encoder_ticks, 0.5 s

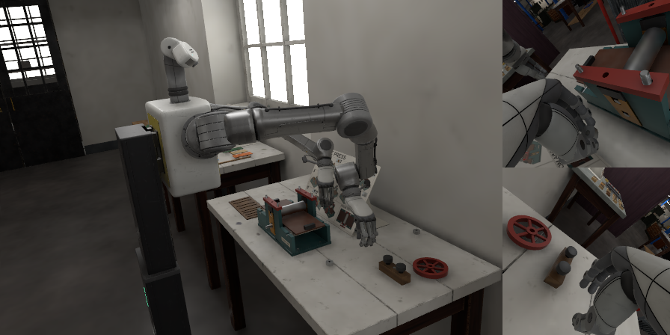R joints 87 38 -123 81 -91 78 -25, 555 -279 103, -10 -2 -100, -11 -99 3, 40, tips 14 23 134, 25 79 135, 6 79 136, -11 79 132. L joints 74 34 -103 61 -37 55 75, 606 49 114, 1 0 -100, 49 87 1, 18, tips 16 -33 134, 25 -66 135, 6 -68 136, -11 -61 132. Torso joints 853. Base. Camera -210 -1280 794, 34 89 -31, 92 -39 -11
3041,2483,647,2971,1018,2937,1758,40,14,23,134,25,79,135,6,79,136,-11,79,132,2885,2431,874,2748,1626,2676,2900,18,16,-33,134,25,-66,135,6,-68,136,-11,-61,132,853,0,0,2048

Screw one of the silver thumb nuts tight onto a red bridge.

3042,2483,647,2971,1018,2937,1758,40,14,23,134,25,79,135,6,79,136,-11,79,132,2964,2624,885,3010,1588,2666,2993,3,17,-51,128,23,-56,132,6,-61,133,-12,-61,132,852,0,0,2048
